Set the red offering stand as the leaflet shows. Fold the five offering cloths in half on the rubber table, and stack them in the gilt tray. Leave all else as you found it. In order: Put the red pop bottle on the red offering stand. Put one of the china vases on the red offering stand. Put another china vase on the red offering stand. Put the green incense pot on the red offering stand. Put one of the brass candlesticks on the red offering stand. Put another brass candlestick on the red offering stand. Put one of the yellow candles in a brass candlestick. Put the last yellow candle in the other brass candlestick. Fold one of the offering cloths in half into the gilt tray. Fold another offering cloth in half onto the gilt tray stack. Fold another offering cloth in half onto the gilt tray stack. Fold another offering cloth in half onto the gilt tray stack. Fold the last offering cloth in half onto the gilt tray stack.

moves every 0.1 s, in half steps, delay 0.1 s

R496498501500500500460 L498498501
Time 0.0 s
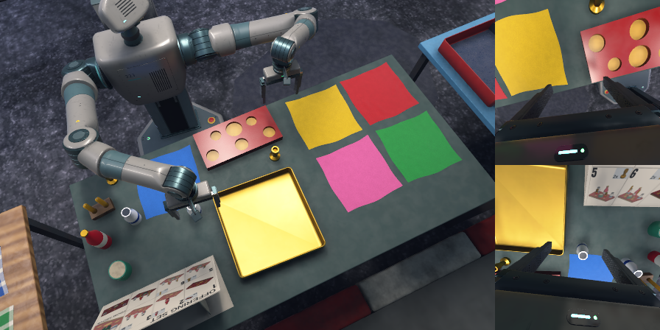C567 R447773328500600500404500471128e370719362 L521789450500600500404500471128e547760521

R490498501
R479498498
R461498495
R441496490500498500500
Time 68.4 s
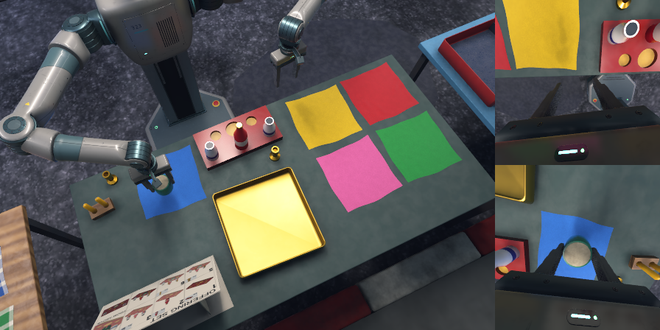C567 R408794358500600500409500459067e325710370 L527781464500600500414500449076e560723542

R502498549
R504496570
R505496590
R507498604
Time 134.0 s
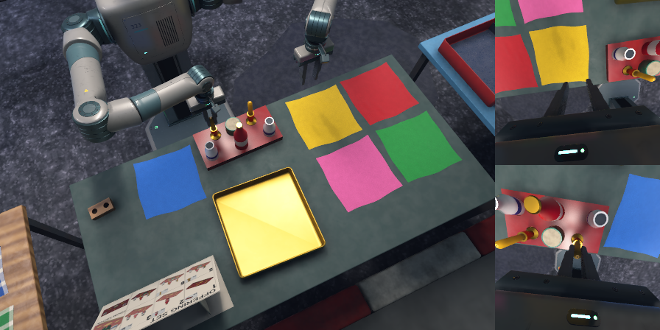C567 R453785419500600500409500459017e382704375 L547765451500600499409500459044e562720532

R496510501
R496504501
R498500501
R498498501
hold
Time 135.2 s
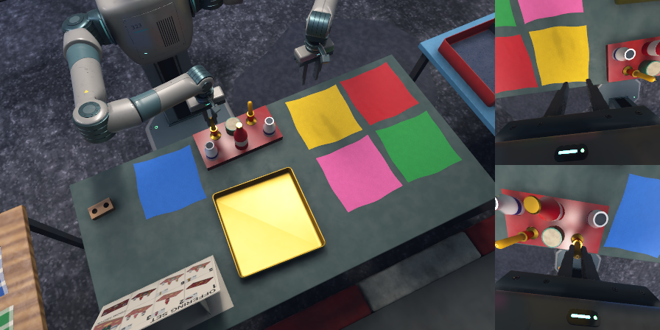C567 R453785419500600500409500460017e382704375 L547765451500600499409500459044e561720532

hold
hold
R496500501
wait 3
R498486501
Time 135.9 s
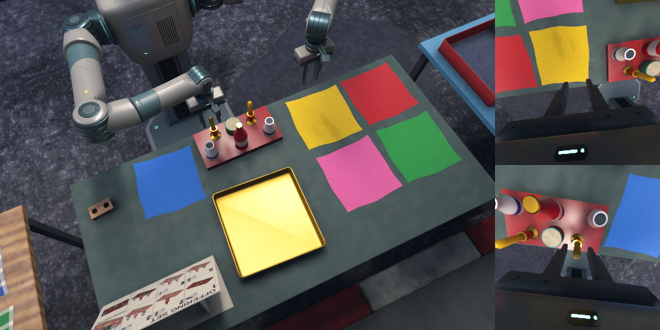C567 R453786419500600500409500460050e382704375 L547765451500600499409500459044e561720532

R498472501
R498448501
R496430499
R485416484
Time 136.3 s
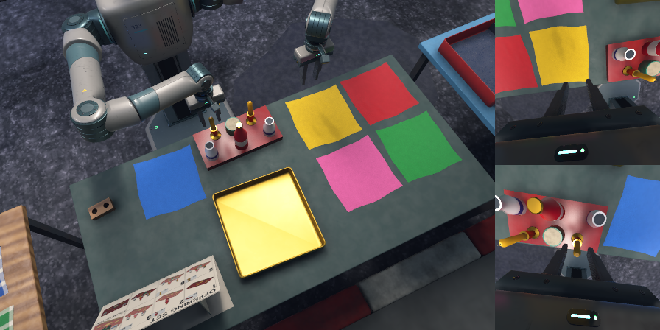C567 R453782419500600500409500459050e381702375 L547765451500600499409500459044e561720532

R471418465
R454442436e429472485
R441470417e413488479
R433490405
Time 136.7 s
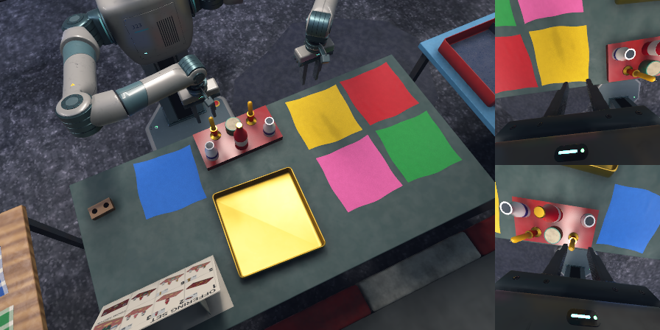C567 R449768414500600500409500459050e374694375 L547765451500600499409500459044e561720532

R430496402
R430498402
R432500403
R437500412
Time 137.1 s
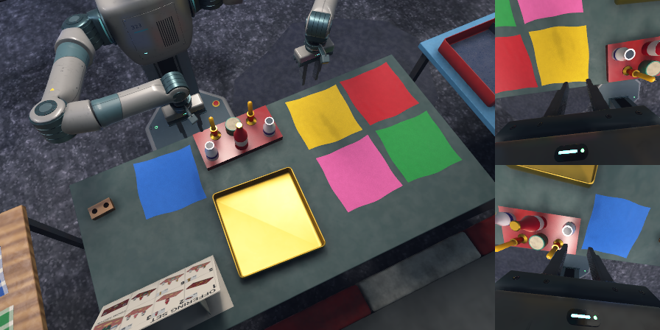C567 R438767397500600500409501459050e357696371 L547765451500600499409500459044e561720533

R445500424
R459498443
R469498459
R483498478
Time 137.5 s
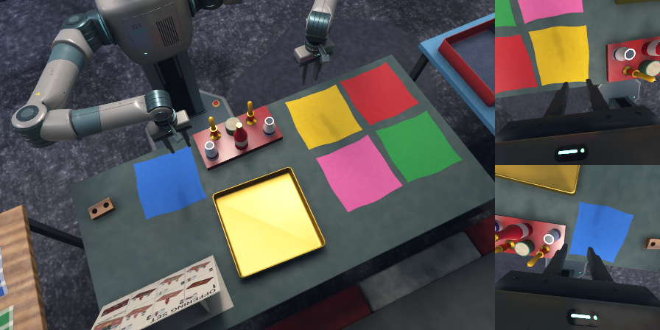C567 R428767383500600500409501460050e344699370 L547765451500600499409500459044e561720533

R491498490
hold
hold
hold
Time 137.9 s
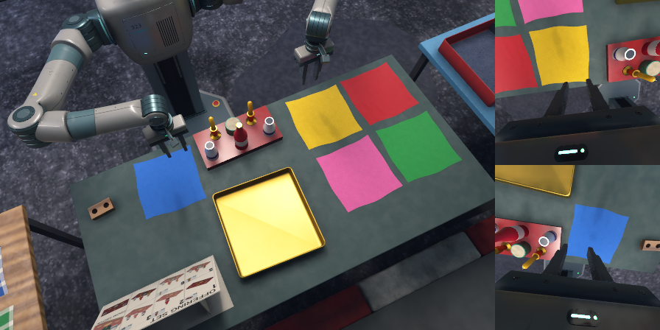C567 R426767380500600500409500459050e342699370 L547765451500600499409500459044e561720533

B499497500
B495487500
B489472500
B484459500
B481449500
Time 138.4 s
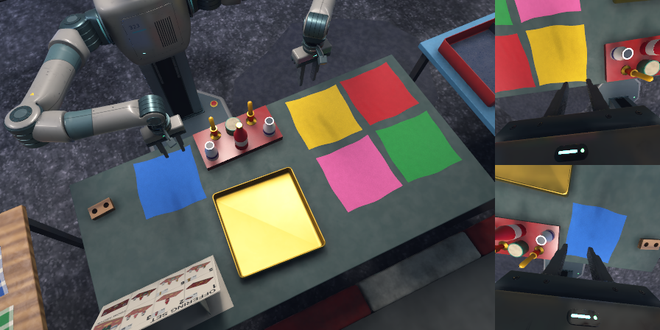C567 R422767380499600500409499459050e336699369 L543766451500600499409499459044e556720532

B479445500
B479445500
B481450500
B484459500
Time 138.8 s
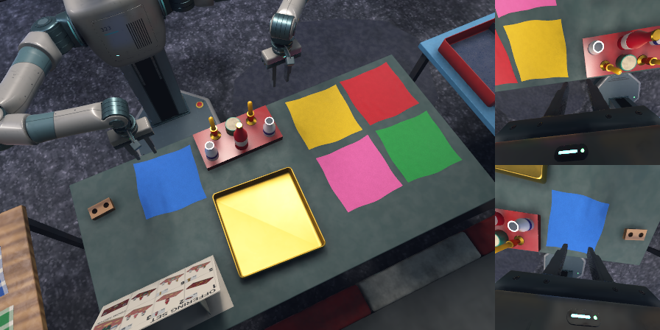C567 R399767378500600500409500460050e312699368 L519764450501600499409500460044e532720531

B489471500
B494485500
hold
hold
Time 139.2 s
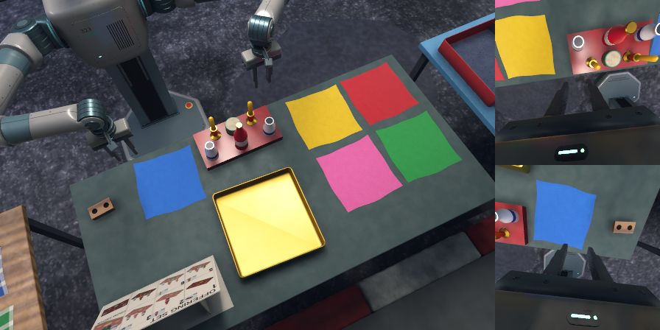C567 R382767377501600500409501459050e298699367 L502764449501600499409501459044e518720530

hold
hold
hold
hold
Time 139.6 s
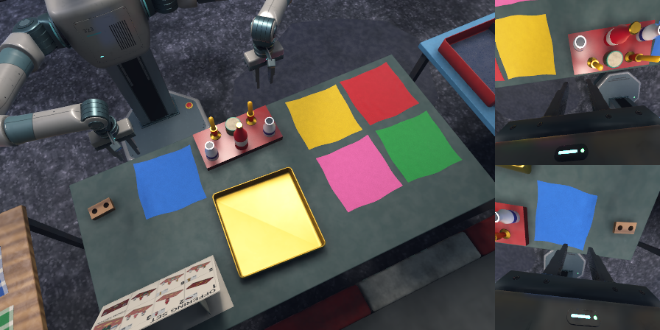C567 R384767378500600500409500459050e299699367 L504765449500600499409500459044e518720530

hold
hold
hold
hold
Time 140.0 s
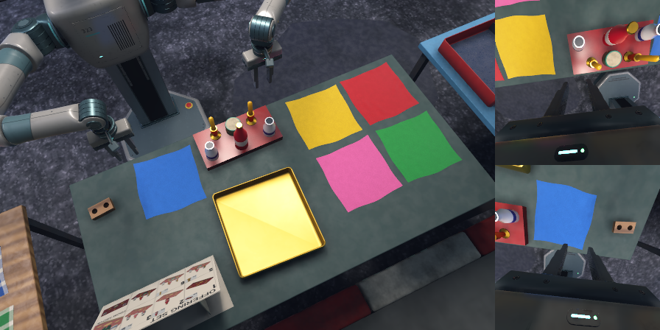C567 R383767377500600500409500459050e298699367 L503765449500600499409500459044e518720530

hold
R497500497500504500492 L491496490500504500495
R499504490500510500500 L488498479500510500500
R501508481500518500493 L480498458500518500496
